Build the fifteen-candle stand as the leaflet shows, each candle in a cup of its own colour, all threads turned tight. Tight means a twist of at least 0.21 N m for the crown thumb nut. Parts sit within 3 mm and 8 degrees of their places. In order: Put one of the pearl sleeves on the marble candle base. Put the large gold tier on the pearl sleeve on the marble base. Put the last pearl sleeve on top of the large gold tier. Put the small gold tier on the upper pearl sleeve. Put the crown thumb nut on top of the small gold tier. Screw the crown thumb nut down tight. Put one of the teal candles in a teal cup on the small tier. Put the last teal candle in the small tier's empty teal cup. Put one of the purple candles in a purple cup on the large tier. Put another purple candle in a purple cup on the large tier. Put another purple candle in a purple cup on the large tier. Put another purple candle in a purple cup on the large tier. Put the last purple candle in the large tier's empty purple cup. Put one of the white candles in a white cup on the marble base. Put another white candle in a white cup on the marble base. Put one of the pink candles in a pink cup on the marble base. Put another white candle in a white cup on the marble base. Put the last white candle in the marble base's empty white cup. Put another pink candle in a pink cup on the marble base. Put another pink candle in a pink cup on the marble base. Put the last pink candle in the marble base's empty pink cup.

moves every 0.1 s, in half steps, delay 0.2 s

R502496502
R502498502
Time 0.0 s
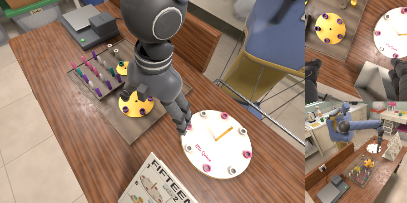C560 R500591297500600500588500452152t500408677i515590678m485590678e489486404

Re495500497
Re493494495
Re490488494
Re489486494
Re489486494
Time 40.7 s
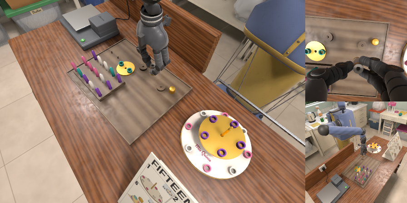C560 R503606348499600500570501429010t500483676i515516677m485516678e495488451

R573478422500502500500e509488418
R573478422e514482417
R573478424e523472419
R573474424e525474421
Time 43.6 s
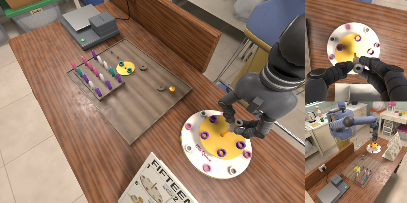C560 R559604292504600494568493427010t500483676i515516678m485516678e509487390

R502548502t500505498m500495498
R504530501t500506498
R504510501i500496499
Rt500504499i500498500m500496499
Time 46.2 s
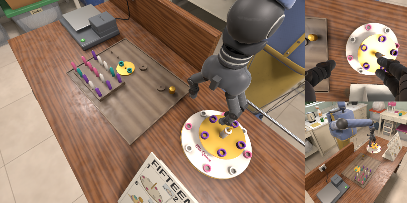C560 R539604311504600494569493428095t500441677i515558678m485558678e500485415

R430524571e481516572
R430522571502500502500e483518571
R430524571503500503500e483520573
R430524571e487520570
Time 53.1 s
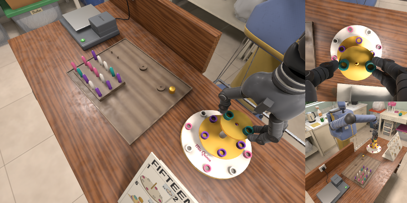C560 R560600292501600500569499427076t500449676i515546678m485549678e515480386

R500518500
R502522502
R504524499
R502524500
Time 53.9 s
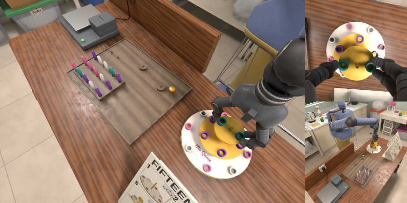C560 R559609291502600499569498428076t500449676i515546678m485549678e512487384

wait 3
R502500500
hold
hold
Rt500512499i500493499m500489499
R502498502t500504500i500497500m500496500
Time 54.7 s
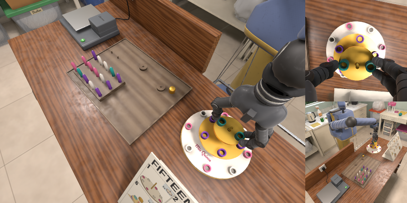C560 R559609291502600499569498428076t500449676i515546678m485549678e512487384

Rt500499500i500501500m500501500
R504498499t500498500i500502500m500502500
Rt500497500i500503500m500503500
Rt500496500i500504500m500503500
R502492500t500493500i500511500m500507500
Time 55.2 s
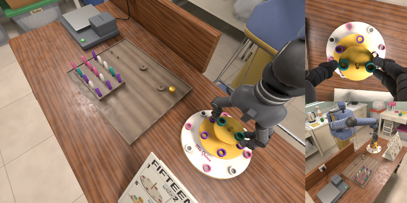C560 R559609292502600499569498428081t500446677i515548678m485552678e512487385

R502484500t500505500i500496500m500496500
R499466504500496500500t500512500i500488500m500488500e506478511
R493454514502492500500i500488500m500488500
R478456538500482502500t500512500i500488500m500488500
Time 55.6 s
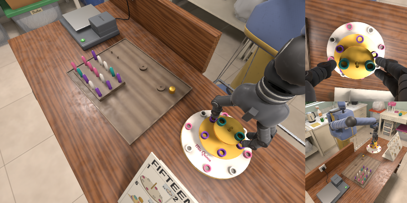C560 R559606292502600499570498429078t500449677i515547678m485550678e512484386

R462472562500470502500t500512500i500488500m500488500
R453494574500464500500t500512500i500488500m500488500e474486575
R451514574500462500500t500511500i500495500m500488500e471496574
R453526574500462500500t500505500i500495500m500494500e472506570
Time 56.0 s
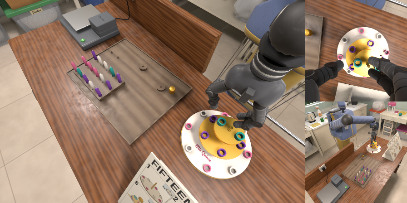C560 R551600304501600499583498444048t500464677i515533678m485536678e509479399

R455528573500462502500t500501500i500499500m500499500e472508570
R453526574500462502500t500504499i500495499m500497499e474510569
R453524574500462502500t500501500i500499500m500499500e477510571
R453526576502462500500t500505499i500497499m500495499e479512572
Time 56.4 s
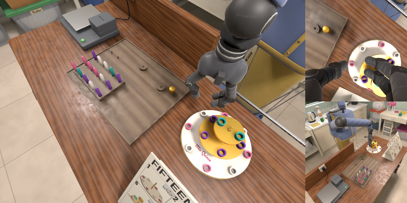C560 R540606320501600499595499470037t500469676i515529678m485530678e503480415

R453528574502462500500t500499500i500501500m500500501e481514572
R453532574500464502500t500500501i500500501m500499500e481516572
R455538573500464502500m500501500e481522570
R459552564500468502500e480532556
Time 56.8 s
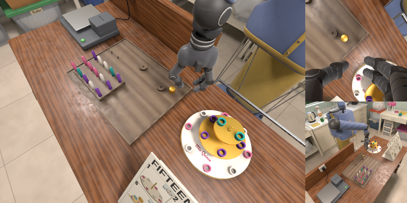C560 R529613337501600499600499499034t500471676i515528678m485528678e499482432

R467568552500472502500e478542538
R480562531500484502500t500500499
R495548513500494502500i500500499
R501524504
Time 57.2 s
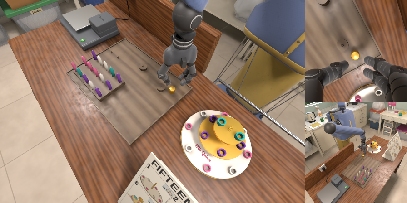C560 R521626348500600500598500518034t500471677i515528679m485528678e495489440

hold
R502496500500500500500
hold
hold
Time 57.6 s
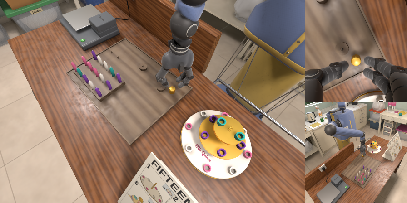C560 R521630349500600500598500519034t500471676i515528678m485528678e494492440

R502522498
R501544496t500503500i500497500m500496500
R501550496t500504500i500496500m500495500e490534482
R502538498t500504500
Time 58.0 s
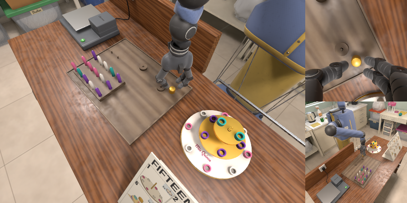C560 R521635348500600500598500519033t500472676i515527678m485527678e493495438

R504518499t500504500i500496500m500495500
R504504501t500504500i500496500m500495500
Rt500504500i500496500m500495500
Rt500504500i500496500m500495500
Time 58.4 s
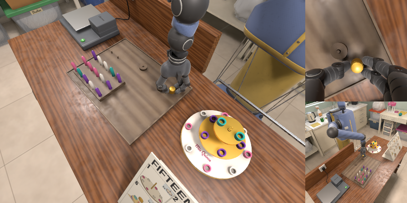C560 R521640348500600500598500519022t500477676i515522678m485521678e492498436

Rt500499500i500501500m500499500
R502494500t500503499i500498499m500497499
R502476500t500507497i500495498m500495497
R503452495t500510496i500493498m500493497
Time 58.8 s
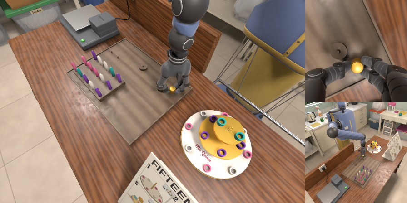C560 R521640348500600500598500519020t500477677i515521678m485519678e492498436

R513428485500496500500t500509497e517456502
R524412470500492500500e524444487
R536412451502486500500e526446468
R543422437502482500500e528452449
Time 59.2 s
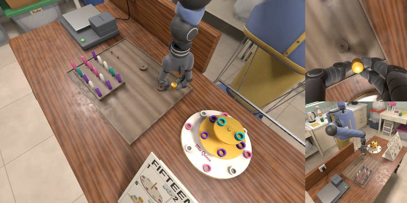C560 R523626345500600499598500522017t500479676i515520678m485518678e495489437

R550434428500480500500i500493498e529458438
R554440420500480500500
R558448420500480500500t500506498i500494498
R560454417500478500500t500505499i500496499m500496499e534474421
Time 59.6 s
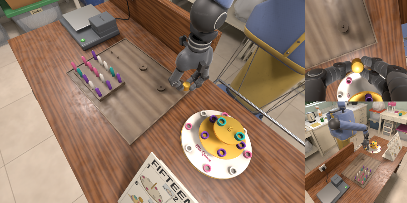C560 R533611330500600500593500536017t500479676i515520678m485518678e502479423

R561458415500476500500e537474418
R563462412500476500500e541478417
R561466413500478500500e542484419
R561468415500478500500e542486423
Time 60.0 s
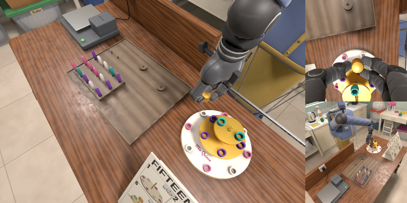C560 R546602311500600500586500551018t500479676i515520678m485519678e511472405

R561472415498476498500e544490423
R558484418498478498500e543496425
R543500437498484500500
R529514463498490500500
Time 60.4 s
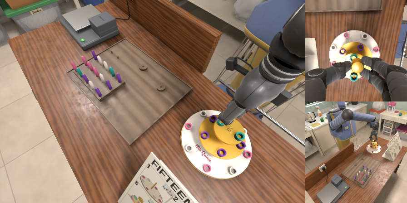C560 R559597293500600500576500565018t500479676i515520678m485519678e521469387

R515512484t500507497i500494498m500494498
Rt500505498i500495499m500496499
hold
hold
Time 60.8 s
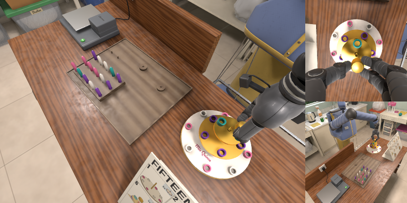C560 R562600288500600500573500569018t500479676i515520678m485519678e524471382

R492502508502500502500i500495498
R483506514505500503500
R486510511
R495514505502500502500
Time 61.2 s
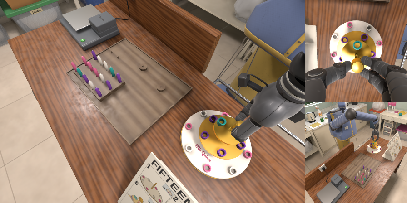C560 R560600289499600501573500569018t500479676i515520678m485519678e523471382

R500516502
R502514500
R502508500
hold
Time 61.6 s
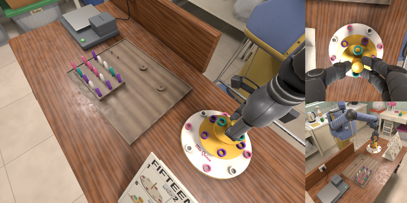C560 R559604290499600502573499569018t500479676i515520678m485519678e522473381

hold
hold
R504504501
R504508501
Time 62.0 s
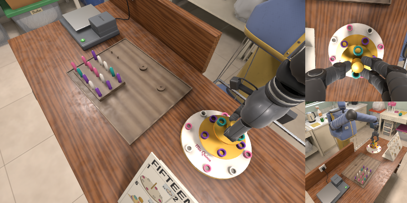C560 R559604290499600502573499569018t500479676i515520678m485519678e522473381

R502510500
R502506500t500504499i500497499m500497499
Rt500501500i500499500m500499500
Rt500499500i500501500m500501500
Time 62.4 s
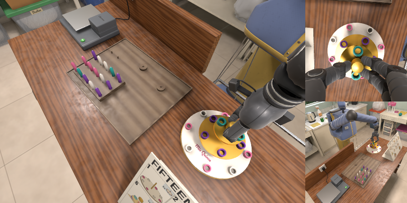C560 R559606290499600502573499569018t500479676i515520678m485519678e522474380

Rt500498500i500502500m500502500
R502498500t500497500i500504500m500504500
Rt500496500i500505500m500505500
R502496500i500503500m500506500
R502490502498500498500m500504500
